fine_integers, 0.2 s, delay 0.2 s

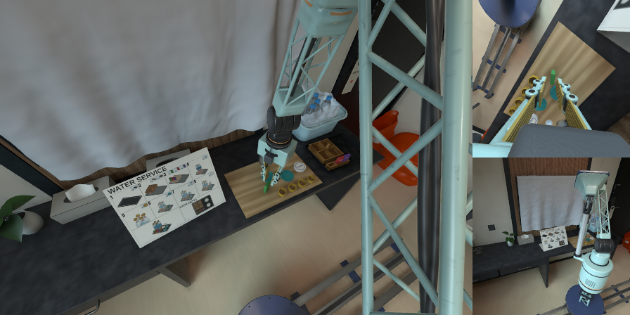R 544 327 118, 1 -1 -100, 18 98 -1, 29. Base. Camera 48 246 820, 58 30 -76, 46 -89 0
54356,32688,11762,2904,31158,-206,2909,0,0,0

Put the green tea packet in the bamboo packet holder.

54273,32873,11113,2879,31319,-74,2913,11,-6,1
